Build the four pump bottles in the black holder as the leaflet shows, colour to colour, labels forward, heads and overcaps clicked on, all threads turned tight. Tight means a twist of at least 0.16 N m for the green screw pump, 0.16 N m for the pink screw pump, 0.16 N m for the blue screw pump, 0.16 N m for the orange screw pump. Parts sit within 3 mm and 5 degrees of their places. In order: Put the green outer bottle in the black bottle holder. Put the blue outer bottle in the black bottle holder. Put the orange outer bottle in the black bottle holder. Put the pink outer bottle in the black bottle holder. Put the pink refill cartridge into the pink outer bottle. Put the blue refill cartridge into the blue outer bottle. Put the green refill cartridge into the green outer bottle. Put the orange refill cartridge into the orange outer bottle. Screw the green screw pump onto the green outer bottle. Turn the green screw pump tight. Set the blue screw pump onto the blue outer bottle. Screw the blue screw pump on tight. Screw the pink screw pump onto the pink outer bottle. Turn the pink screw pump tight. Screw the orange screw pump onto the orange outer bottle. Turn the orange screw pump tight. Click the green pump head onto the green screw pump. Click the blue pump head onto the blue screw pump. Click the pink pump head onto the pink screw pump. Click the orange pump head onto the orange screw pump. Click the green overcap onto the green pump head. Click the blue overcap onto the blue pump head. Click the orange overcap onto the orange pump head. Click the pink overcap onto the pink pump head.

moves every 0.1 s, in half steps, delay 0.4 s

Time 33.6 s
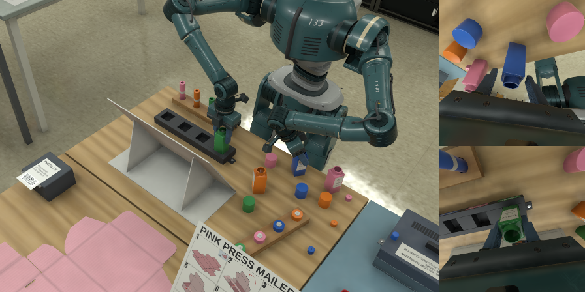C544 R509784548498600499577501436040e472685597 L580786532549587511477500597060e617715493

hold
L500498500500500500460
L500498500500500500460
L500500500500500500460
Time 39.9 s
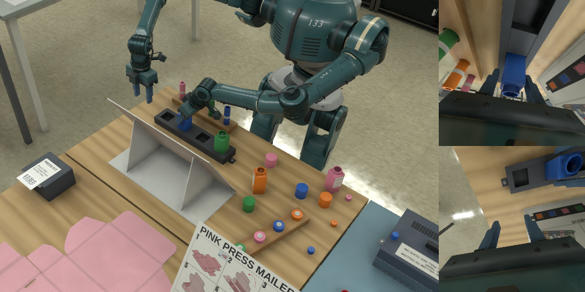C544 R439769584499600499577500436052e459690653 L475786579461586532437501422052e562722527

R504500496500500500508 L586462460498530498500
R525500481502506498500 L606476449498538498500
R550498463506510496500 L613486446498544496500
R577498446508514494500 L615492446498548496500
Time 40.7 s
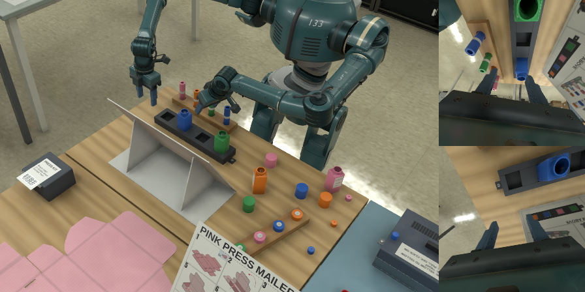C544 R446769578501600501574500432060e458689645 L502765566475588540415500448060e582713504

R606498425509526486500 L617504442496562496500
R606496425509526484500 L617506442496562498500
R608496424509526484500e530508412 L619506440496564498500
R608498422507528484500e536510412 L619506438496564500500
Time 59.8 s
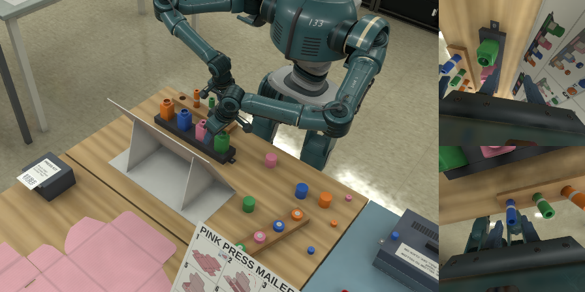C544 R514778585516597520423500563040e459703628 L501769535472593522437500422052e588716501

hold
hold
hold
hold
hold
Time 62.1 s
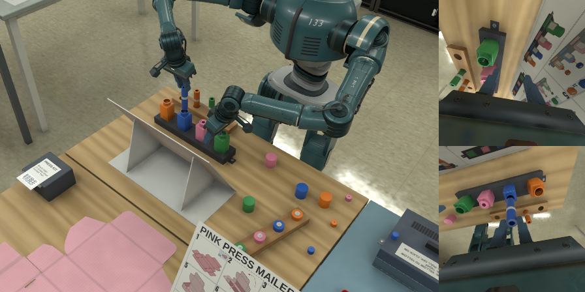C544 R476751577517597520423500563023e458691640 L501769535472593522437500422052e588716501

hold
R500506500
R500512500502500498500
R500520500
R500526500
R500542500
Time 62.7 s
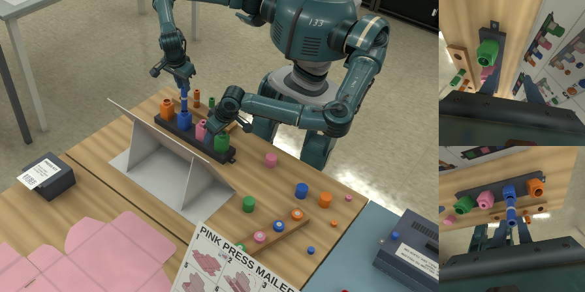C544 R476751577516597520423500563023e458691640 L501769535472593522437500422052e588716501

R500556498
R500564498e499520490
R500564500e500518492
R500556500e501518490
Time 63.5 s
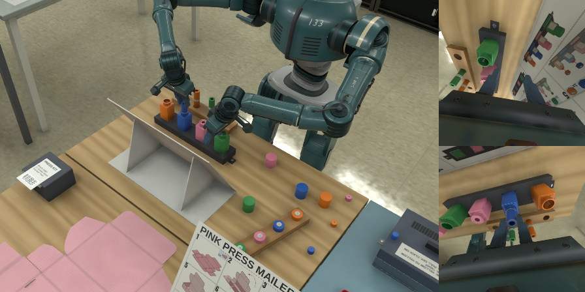C544 R476770577517596521423500563023e458697637 L501769535472593522437500422052e588716501

hold
hold
hold
R500500500500500500511
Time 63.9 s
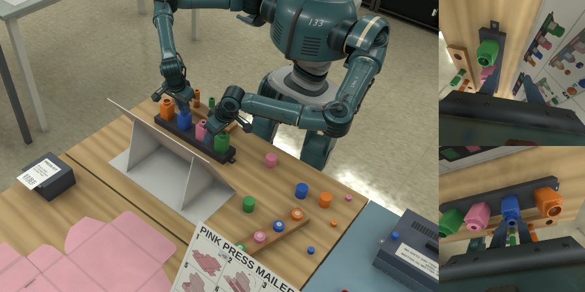C544 R476775576517596521423500563023e458699636 L501769535472593522437500422052e588716501

hold
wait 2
R500498500
R500486500
R500472500
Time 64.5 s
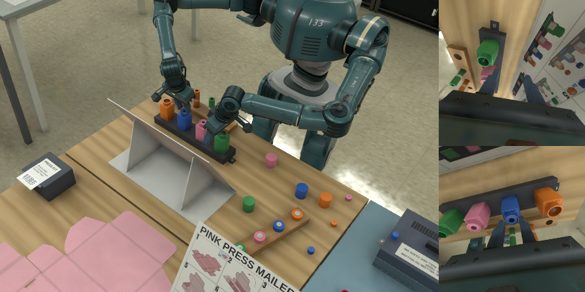C544 R476775576517596521423500563034e458699636 L501769535472593522437500422052e588716501

R498466500
R498468502
R500480500
hold
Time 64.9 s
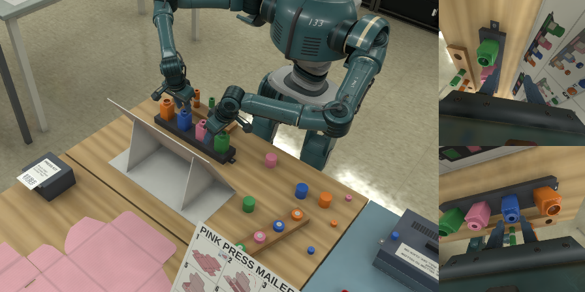C544 R476773576517596521423500563034e458699636 L501769535472593522437500422052e588716501

hold
R500500500
B500500499
B502497491
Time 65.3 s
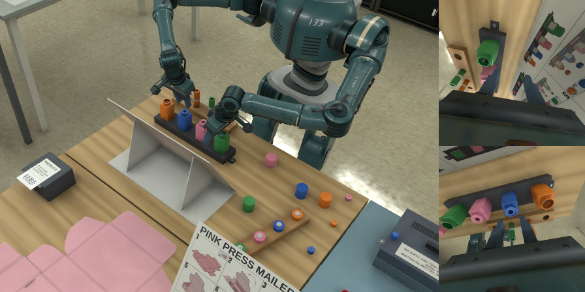C544 R476768576517596521423500563034e458697637 L501769535472593522437500422052e588716501

B507492476
B512486460
B516481446
B518478437
B519477433
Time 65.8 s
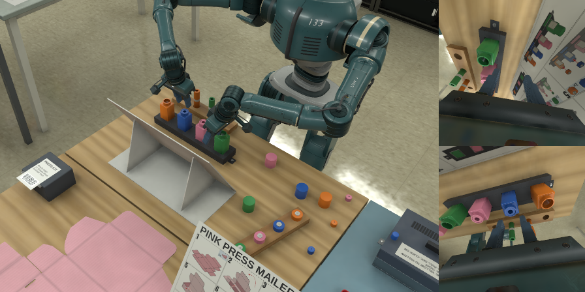C544 R475767577517596521423500564034e457697638 L500769536472593523437500423052e587716501

B519477434
B517479440
B514483450
B510488464
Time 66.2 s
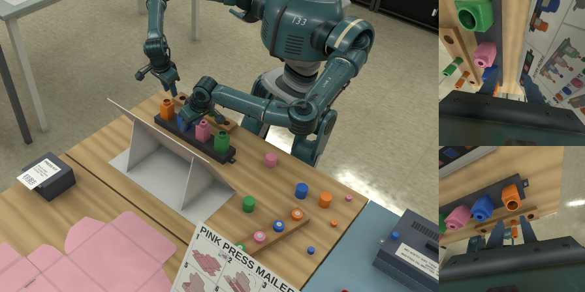C544 R461768595520596518434500575034e453697658 L479769550476593527426500433052e560716503

B506493481
hold
hold
hold
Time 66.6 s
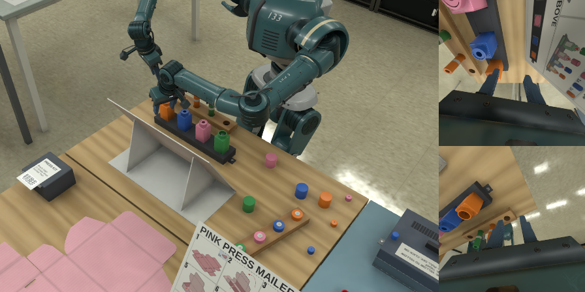C544 R447768619523596513449500586034e451697682 L457769572482594530415500448052e528716510

hold
hold
L525500513494500496487
L555500525490500495500
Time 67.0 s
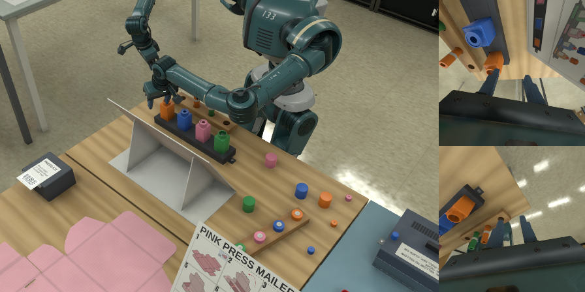C544 R446768624524596513452500587034e451697687 L454769576483594531413500451052e522716512

L582498538486500493500
L600498547482500491500
L611498553479500489500
L611502553479500487500
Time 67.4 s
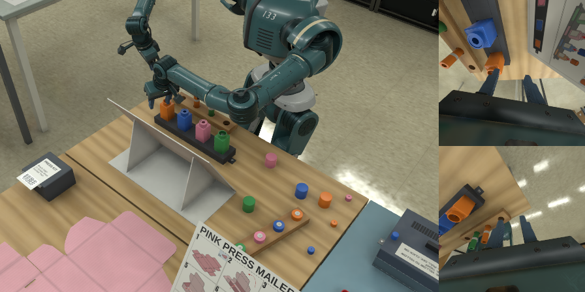C544 R446768624524596513452500587034e451697687 L458769578484595528413500451046e523715512

L611508555479500487500
L605516551479500489500
L580526538484500491500
L553532523488500491500
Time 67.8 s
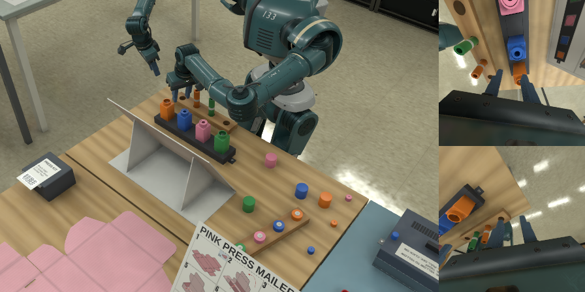C544 R446768624524596513452500587034e451697687 L480768588491598516413500451039e520713514

L527522511492500494500
hold
hold
hold
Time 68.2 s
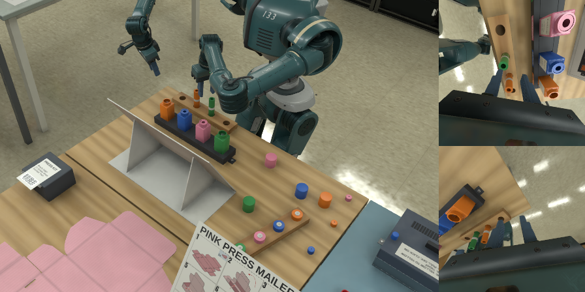C544 R446768624524596513452500587034e451697687 L500773597498600502413500451039e515715523

hold
hold
hold
L502506498
L502514498
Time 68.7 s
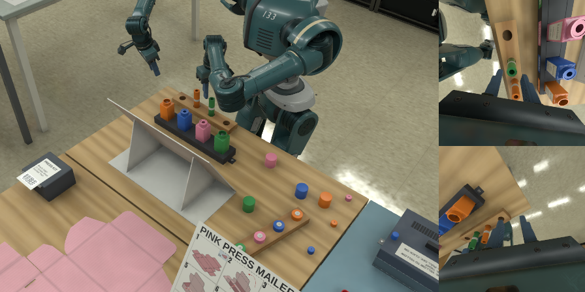C544 R446768624524596513452500587034e451697687 L502774598500600500413500451039e514715524

L502518498
L502520498
L500516500
L500510500
hold
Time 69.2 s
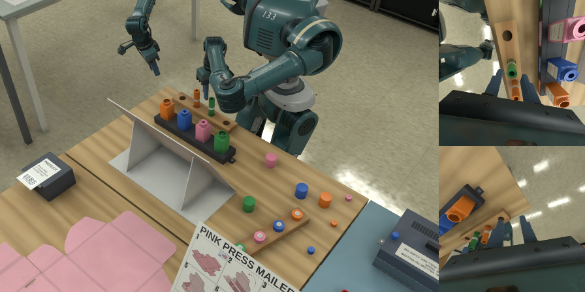C544 R446768624524596513452500587034e451697687 L502777598500600500413500451039e515716524

hold
L500500500500500500461
hold
hold
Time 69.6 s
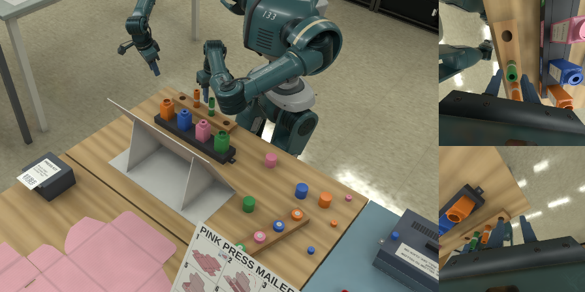C544 R446768624524596513452500587034e451697687 L502779598500600500413500451039e515718524

hold
hold
hold
hold
hold
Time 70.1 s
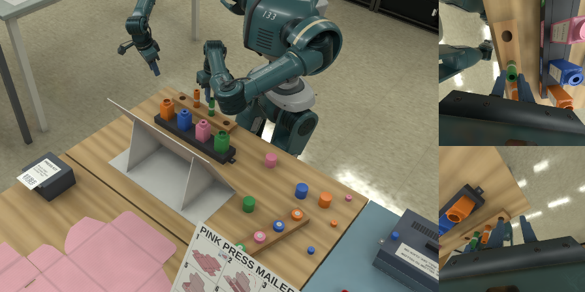C544 R446768624524596513452500587034e451697687 L502779598500600500413500451022e515718524

L500470500
R504500498500500500506 L500440496
R522500493498500504500 L505420476
R545500486494500508500 L512412451
R571498474493500510500 L516420423
R590498467493500512500 L519434401
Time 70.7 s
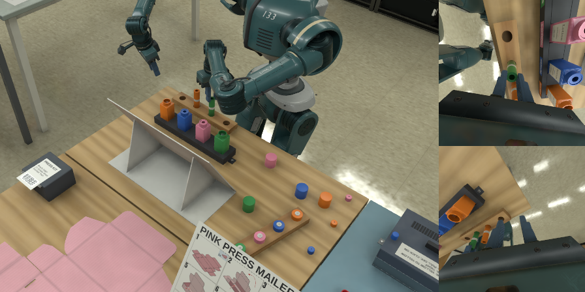C544 R446768624524596513452500587034e451697687 L502777598500600500413500451021e515716524

R598500465493500514500 L520450389500500498500
R600504465493500514500 L522462385
R598512467491500514500 L522472383
R591520469491500512500e485508443 L522482387
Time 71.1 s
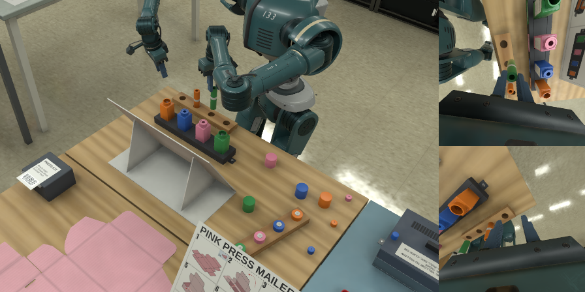C544 R455768620518598510451500587040e451697687 L504759588500600500413500451021e519707514

R567528479493502510500 L517498409
R539532486494502508500 L513512439
R516520495 L505512472
R504506500 L500504492500500500500
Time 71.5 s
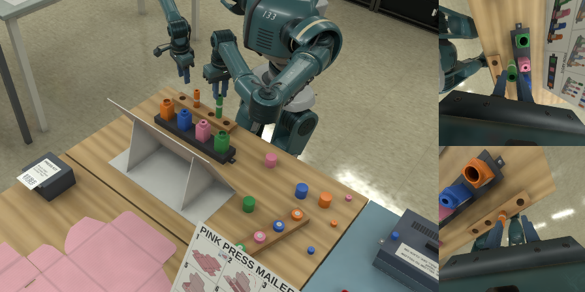C544 R476769613507600504451500587040e449698680 L509750563500600500413500451021e539701495

hold
hold
hold
L500500500
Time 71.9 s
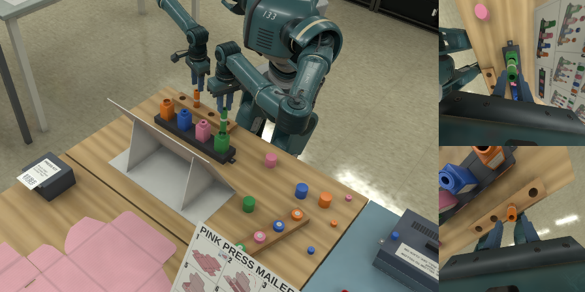C544 R486774609500600500452500588040e448701671 L512751549500600500413500451021e554701488

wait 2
R496508498 L500506502498500500500
R492514498 L498512504
R494518498 L498520502498500500500
R498518500 L498528500
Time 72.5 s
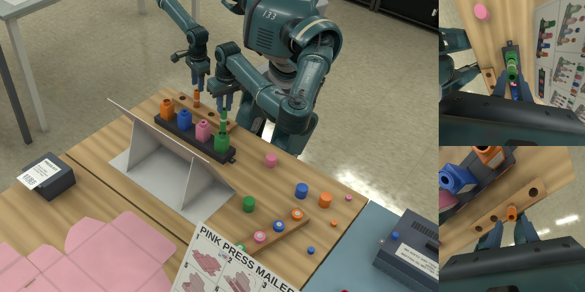C544 R486774609500600500452500588040e448701671 L512751549500600500413500451021e555701488

R502516500 L500544500
R502510500500500500461 L500558500
R500504500 L500566498
L500568498
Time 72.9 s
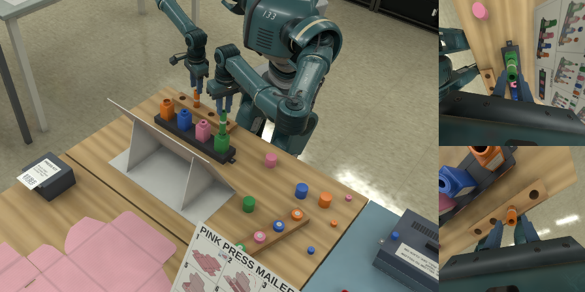C544 R485778609500600500452500588040e448703671 L511755549500600499413499451021e554704488

L500558500
L500542500
L500528500
L500516500
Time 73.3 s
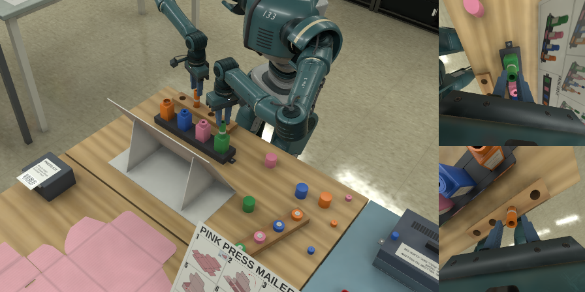C544 R485779609500600500452500588040e448704671 L511767549500600499413499451021e554709489

hold
hold
hold
R500474500 L500500500500500500512
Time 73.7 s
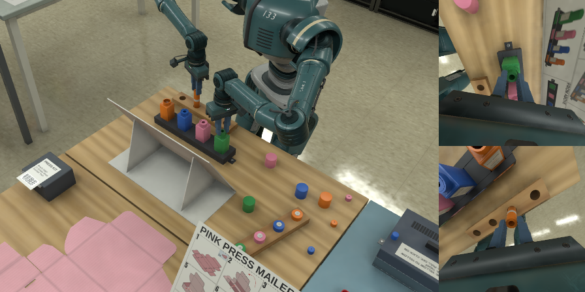C544 R485779609500600500452500588021e448704671 L511776550500600499413499451021e555714490

R498444498
R486416491
R467404478e502440500
R446410463
R429426449 L502498498500500500517
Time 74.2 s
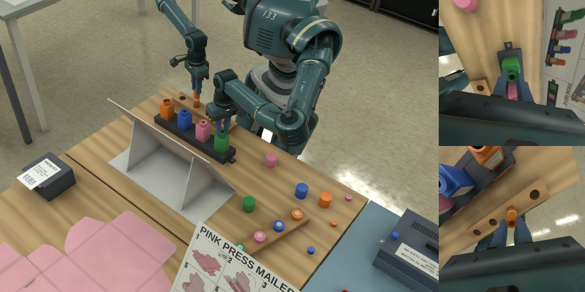C544 R485777609500600500452500588021e448703671 L511776550500600499413499451024e555714490

R419446440500500502500 L503488486500498500500
R417462438 L508476468500494500500
R435486451 L523480435500488500500
R456506468 L537490406500484500500
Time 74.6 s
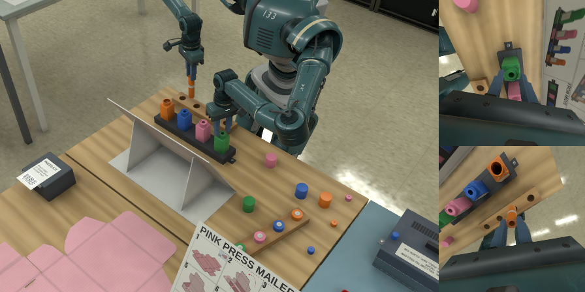C544 R477756603501600500452501588021e448690671 L511776550500600499413499451037e555714489

R479512485 L545498394500482500500
L547502392500480500500
L547504392500478500500
L549504391500476500500
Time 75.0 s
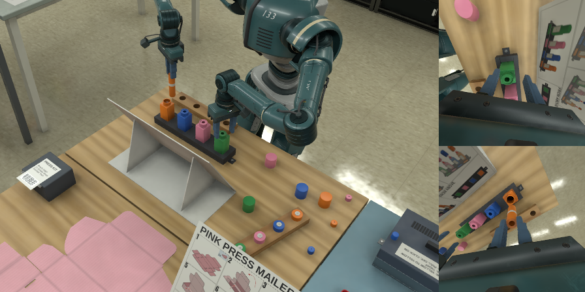C544 R462750592501600500452500588021e447688666 L514773542500600499415499447050e563711487

L545506390502474500500
L538508388502472500500
L532510386500472498500
L526512387500474498500
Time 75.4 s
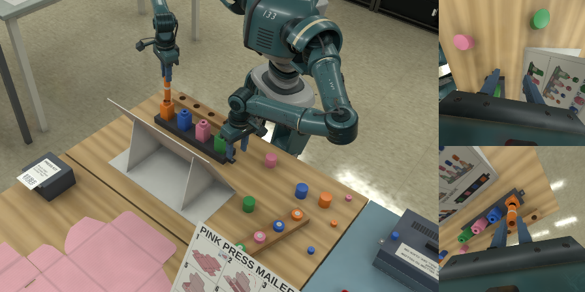C544 R459751590500600500452500588021e447689664 L523773518500600499424499435050e589705484

L516512385500474500500
L508514383500474500500
L496518384500474500500
L482522389498476500500e453510486
